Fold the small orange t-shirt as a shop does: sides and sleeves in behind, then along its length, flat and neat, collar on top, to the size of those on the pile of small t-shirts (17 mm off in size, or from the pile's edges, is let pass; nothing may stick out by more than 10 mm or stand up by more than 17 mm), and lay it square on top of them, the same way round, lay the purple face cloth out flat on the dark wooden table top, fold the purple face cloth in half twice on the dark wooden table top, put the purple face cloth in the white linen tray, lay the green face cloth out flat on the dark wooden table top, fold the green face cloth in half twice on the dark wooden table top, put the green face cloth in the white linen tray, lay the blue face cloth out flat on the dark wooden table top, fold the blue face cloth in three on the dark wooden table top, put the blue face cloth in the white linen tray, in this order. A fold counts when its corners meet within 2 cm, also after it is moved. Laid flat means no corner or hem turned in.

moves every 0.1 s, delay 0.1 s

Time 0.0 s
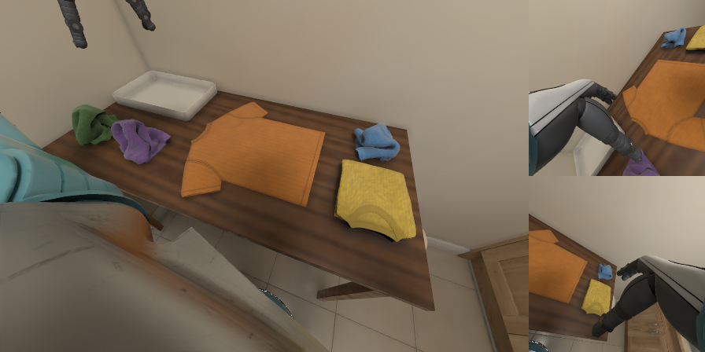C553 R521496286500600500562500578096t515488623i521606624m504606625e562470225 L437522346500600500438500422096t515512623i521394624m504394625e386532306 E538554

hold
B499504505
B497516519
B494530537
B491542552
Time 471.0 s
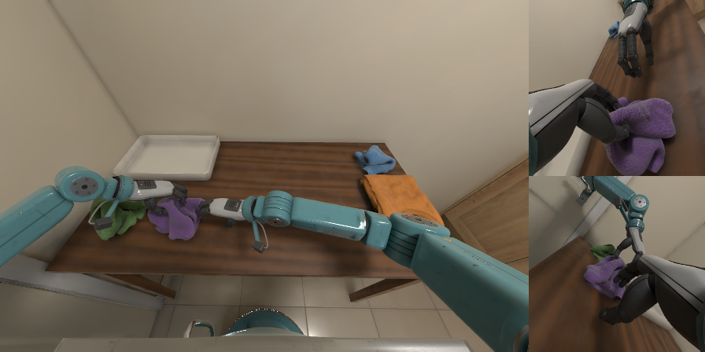C548 R463621313455588513415453525057t515511624i521583625m504583625e575587283 L430617322504600503420505440023t516468621i521433623m504426624e374573245 E500549

L500501500t501486496i500511498m500509499
L500501500t500495500i500505500
Lt500499500m500504500
L500501500t500500501m500503501
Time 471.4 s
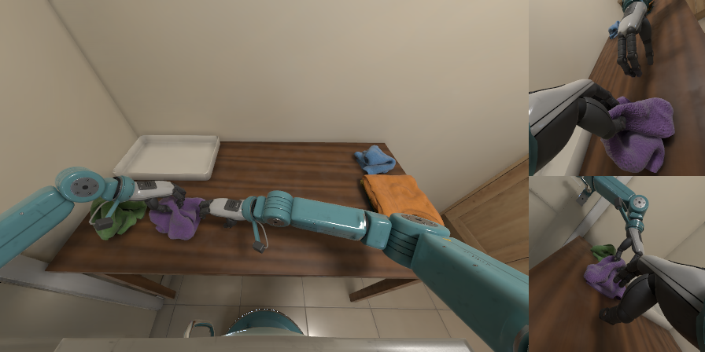C548 R463621313455588513415453525057t515511624i521583625m504583625e575587283 L429618322504600503420505440008t517460620i521439623m504435623e374573245 E500549

L500501500t500498500i500505499m500504500
L500501500t500492498i500508498m500505499
L500501500t501489496i500509497m500506498
L500501500t502478490i499517493m501509497
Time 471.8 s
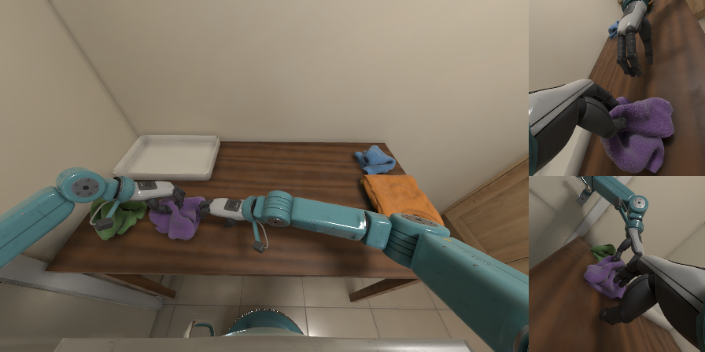C548 R463621313455588513415453525057t515511624i521583625m504583625e575587283 L429618322504600503420505440005t517460621i521441623m504438623e374573245 E500549

L500501500t503475488i499519492m501510497
L500501500t503475487i499519492
L500502500t503474487i498520492m500509497
Lt503473486m500511496
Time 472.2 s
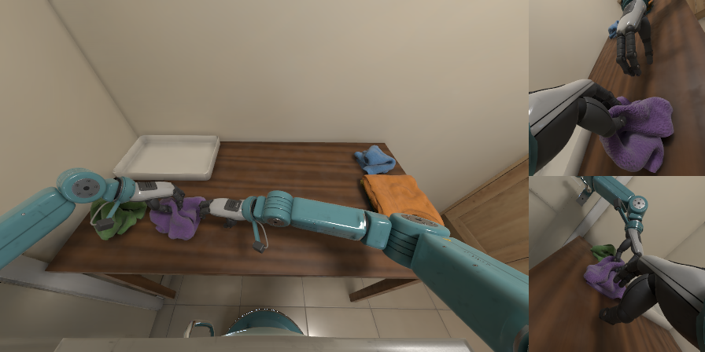C548 R463621313455588513415453525057t515511624i521583625m504583625e575587283 L429619322504600503420505440002t517458621i523443623m505440624e374573245 E500549

Lt503473486i497521491
Lt504472485i501522490m501511495
Lt504471485i499522490
Lm500512495
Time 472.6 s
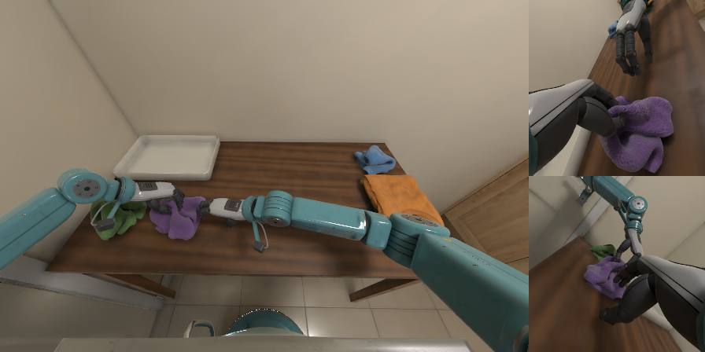C548 R463621313455588513415453525057t515511624i521583625m504583625e575587283 L429619322504600503420505440001t516459622i520444624m505441624e375573245 E500549

hold
Lt504470484
Li497522489m501512494
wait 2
R507498501500502500500 L500493500500499500500
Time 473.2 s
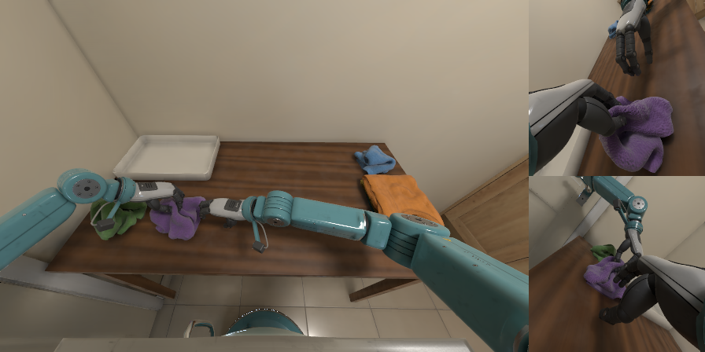C548 R463621313455588513415453525057t515511624i521583625m504583625e575587283 L429619322504600503420505440001t517459622i523444624m505442625e375573245 E500549

R515495501500505500500 L501484500501498500500
R523492501500507500500 L503473500501497499500
R528490501500509500500 L504467499501497498500
R531490502500510500500 L505466499501496498500
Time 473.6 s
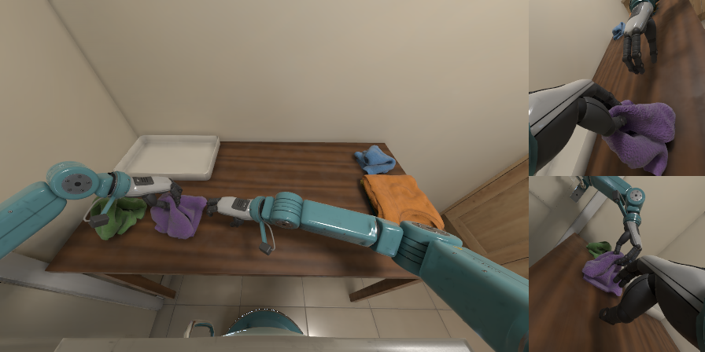C548 R472618314456588517418453533057t515511624i521583625m504583625e582590277 L430609322505600505422507438001t517459622i523444624m505442625e373570245 E500549

R532492502500510500500 L507467500501495499500
R532493501500508499500 L511469501501494499500
R531493501500506499500 L514470501502494498500
R531493502500505500500 L519471502502493498500
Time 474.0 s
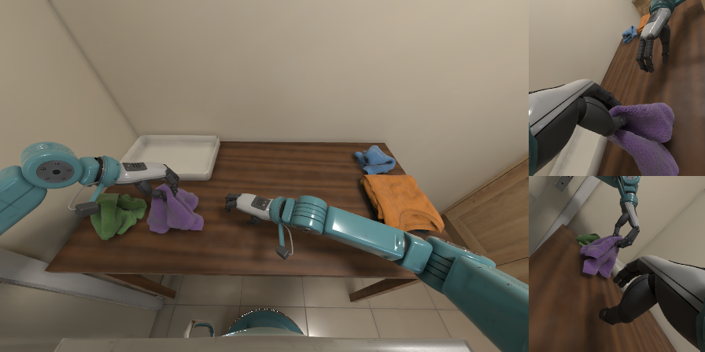C548 R485615314459589522422453542057t515511624i521583625m504583625e592591270 L435596323507600507428510432001t517459622i523444624m505442625e372567248 E500549

R531494502500506500500 L523472502502493498500
R531495502500506500500 L527474503502493498500
R530495503500506500500 L529476504503493498500
R530495503500505500500 L530477504503492497500
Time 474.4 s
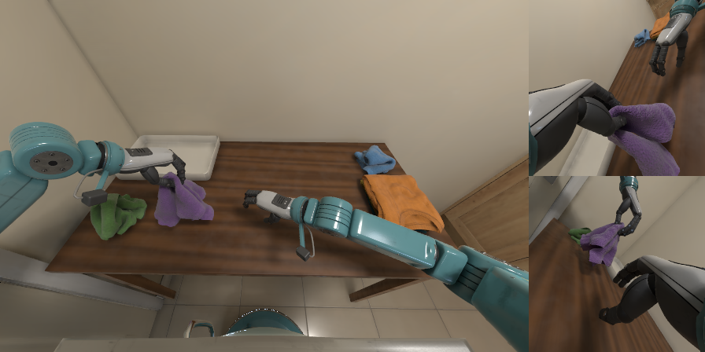C548 R498612315461588526426453548057t515511624i521583625m504583625e602589264 L445585324509599511435514425001t517458622i523444624m505442625e376569256 E500549

R530496502500505500500 L531478503502493497500
R530496502500505500500 L531480503502494498500
R529496503500504500500e522484489 L530482503503495498500
R529496503500504500500e522482490 L530484503503496498500
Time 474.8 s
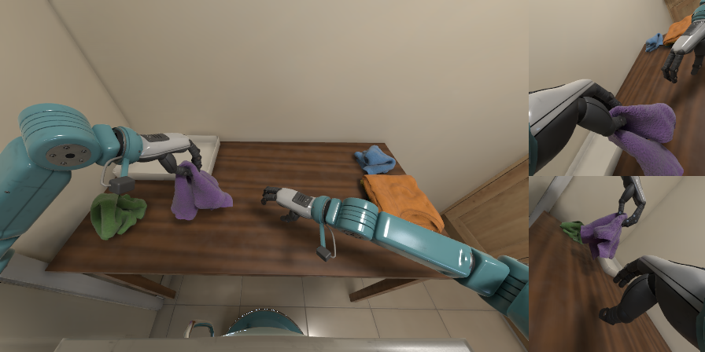C548 R511611316463588528430453553057t515511624i521583625m504583625e611583258 L458576325511598516443519420001t516458622i523444624m505442625e385572269 E500549

R529496503500504500500 L531485502503496498500
R529497503500504500500 L533486502503496498500
R527496504500503500500 L533487503503497498500
R522498502500503500500 L527490502503498498500
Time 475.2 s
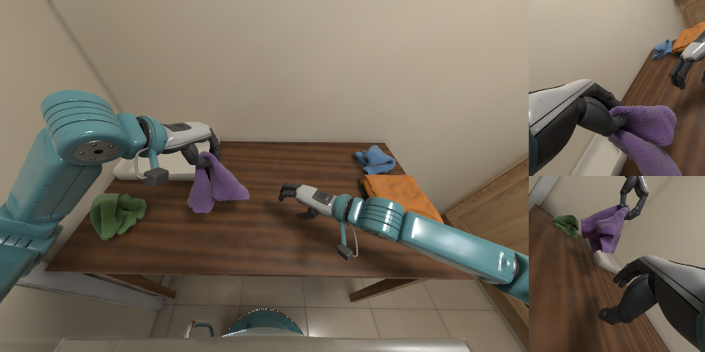C548 R522609317464588530432453557057t515511624i521583625m504583625e618578254 L470571326512597520448523418000t516458622i523444624m505442625e394573278 E500549

R516498502 L520493502502498499500
R508499501 L510497500m500513494
L504499500
L500500500
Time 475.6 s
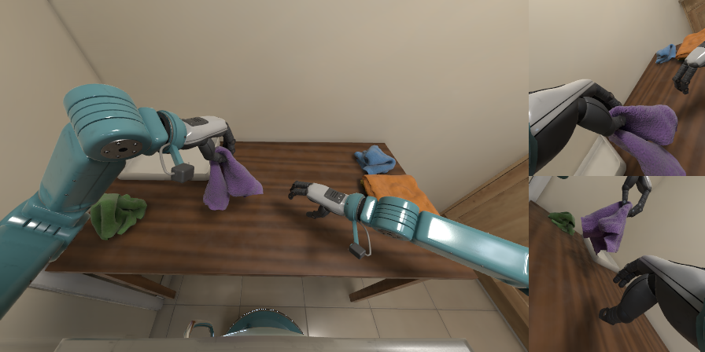C548 R527608318465588531434453558057t515511624i521583625m504583625e622573251 L477568327513597522450526417000t516458622i523444624m505442625e402573285 E500549

hold
hold
hold
hold
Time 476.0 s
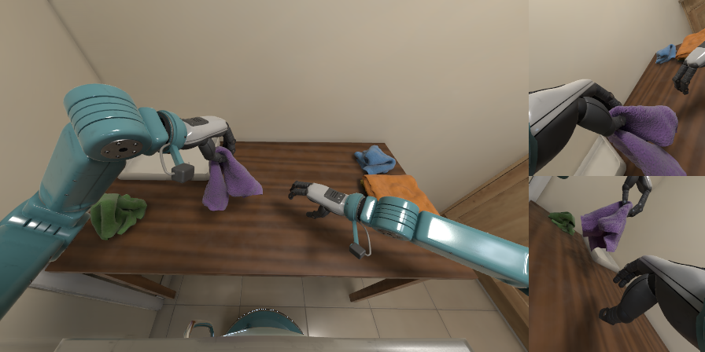C548 R527608318465588531434453558057t515511624i521583625m504583625e622573251 L477568327513597522450526418000t516458622i523444624m504442625e402573285 E500549

hold
hold
hold
hold
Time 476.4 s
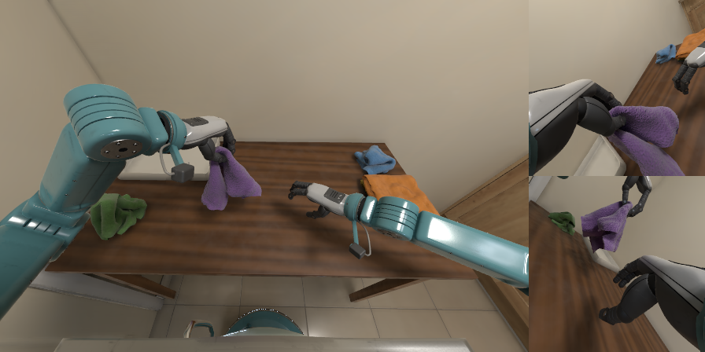C548 R527608318465588531434453558057t515511624i521583625m504583625e622573251 L477568327513597522450526418000t516458622i523444624m504442625e402573285 E500549

hold
hold
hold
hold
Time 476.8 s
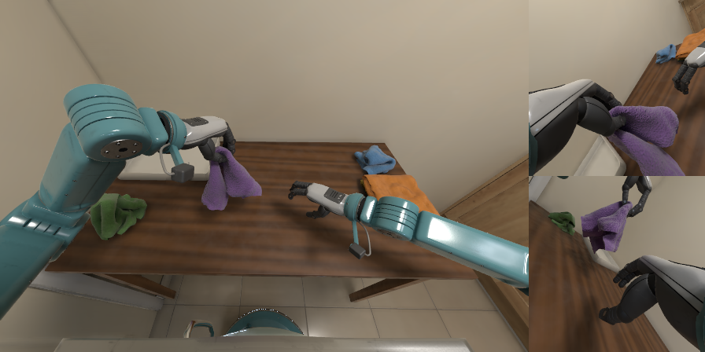C548 R527608318465588531434453558057t515511624i521583625m504583625e622573251 L477568327513597522450526418000t516458622i523444624m504442625e402573285 E500549

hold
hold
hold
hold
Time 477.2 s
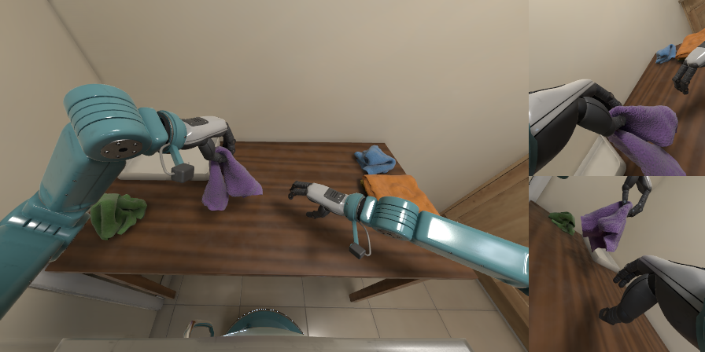C548 R527608318465588531434453558057t515511624i521583625m504583625e622573251 L477568327513597522450526418000t516458622i523444624m504442625e402573285 E500549

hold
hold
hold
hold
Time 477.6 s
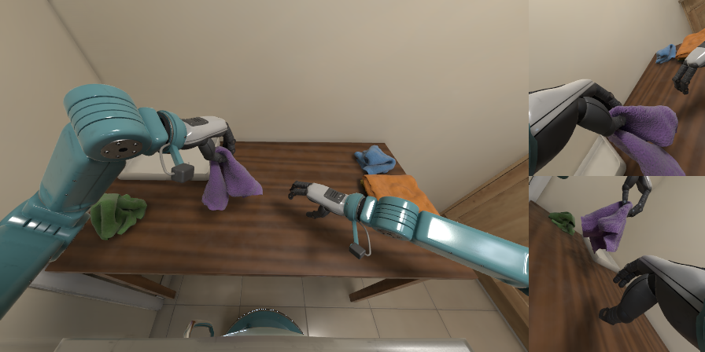C548 R527608318465588531434453558057t515511624i521583625m504583625e622573251 L477568327513597522450526418000t516458622i523444624m504442625e402573285 E500549

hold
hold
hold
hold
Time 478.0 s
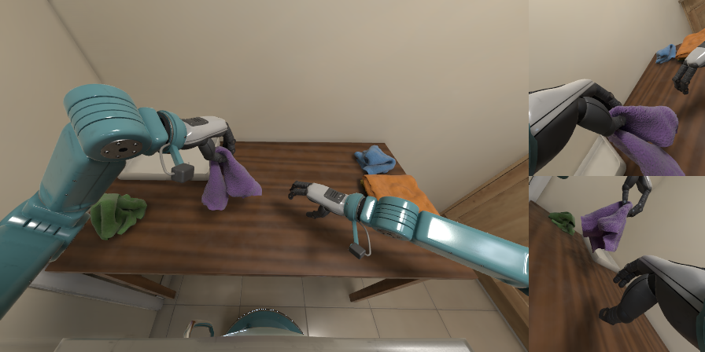C548 R527608318465588531434453558057t515511624i521583625m504583625e622573251 L477568327513597522450526418000t516458622i523444624m504442625e402573285 E500549

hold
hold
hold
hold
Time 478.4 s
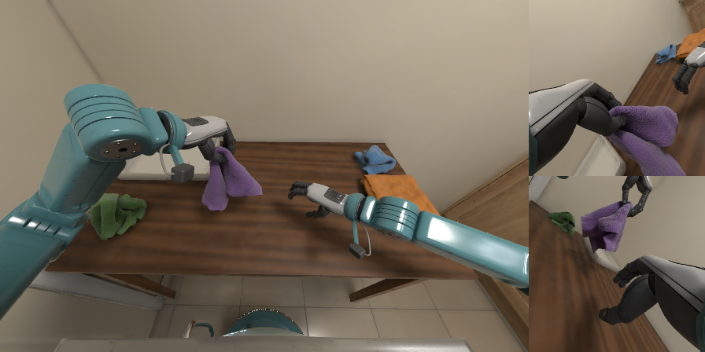C548 R527608318465588531434453558057t515511624i521583625m504583625e622573251 L477568327513597522450526418000t516458622i523444624m504442625e402573285 E500549

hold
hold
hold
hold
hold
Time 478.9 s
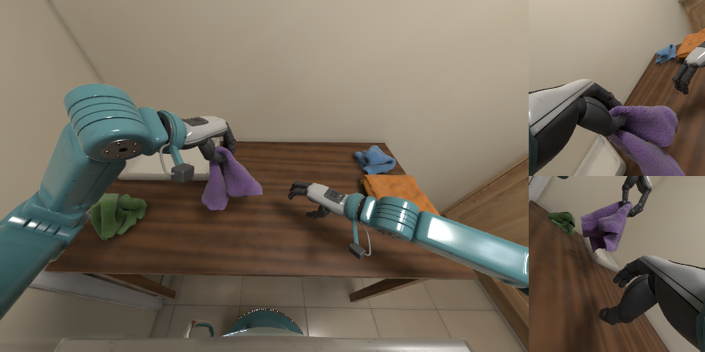C548 R527608318465588531434453558057t515511624i521583625m504583625e622573251 L477568327513597522450526418000t516458622i523444624m504442625e402573285 E500549

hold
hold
R499500499502500498500t500504500i500496500m500496500
R498500498506499495500t500505500i500495500m500495500
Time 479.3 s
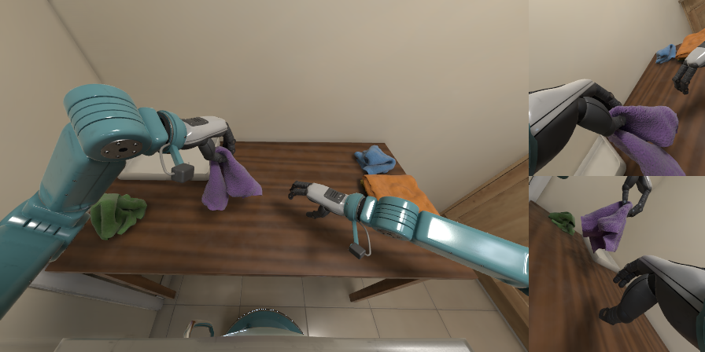C548 R527608318466588532433453558056t515511624i521582625m504582625e622573251 L477568327513597522450526418000t516458622i523444624m504442625e402573285 E500549

R497500496510499492500t500501500i500499500m499500500
R496499495512498490500t500510499i500494499m500497499
R495499495513498488500t500501500i500499500m500498500
R494499496514498488500t500508500i500494500m500496500
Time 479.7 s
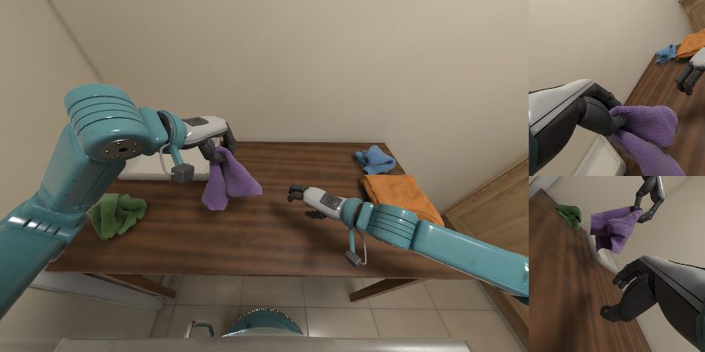C548 R526608317477586545425455549044t515518624i521576625m504578625e620577250 L477568327513597522450526418000t516458622i523444624m504442625e402573285 E500549

R494500496514498489500t500497501i500501501m500499501
R494500495513498489500
R494500495513498488500t500496500m500501500
R493499495514497488500
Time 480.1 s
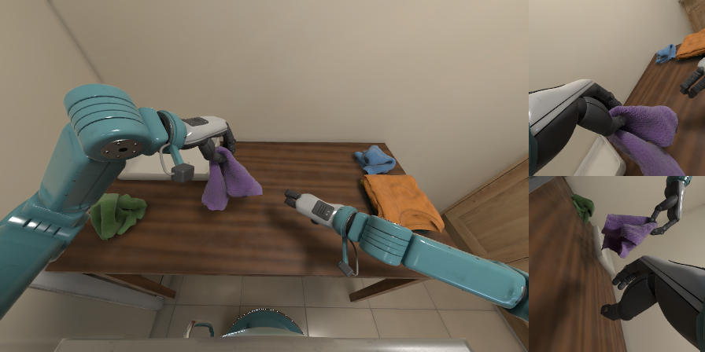C548 R524608316488580559418459539045t515517625i521577626m504577626e617581250 L477568327513597522450526418000t516458622i523444624m504442625e402573285 E500549

R493500496514497489500
R493500496513498489500
R493500496513498489500
R493500495513498489500
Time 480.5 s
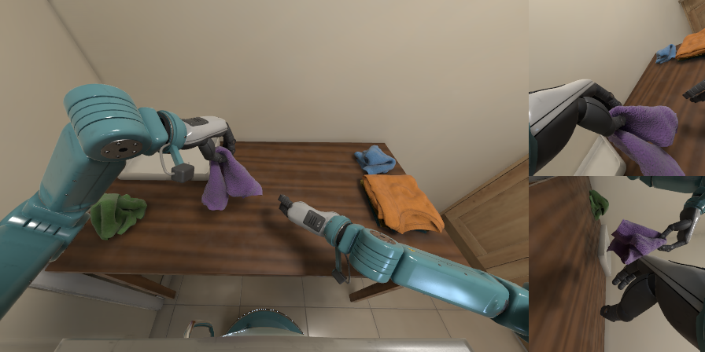C548 R522607315498568573410467529047t515516624i521577626m504578625e613586249 L477568327513597522450526418000t516458622i523444624m504442625e402573285 E500549

R493500496514498488500
R493501496514498488500
R493501496513498489500
R493501497513498489500
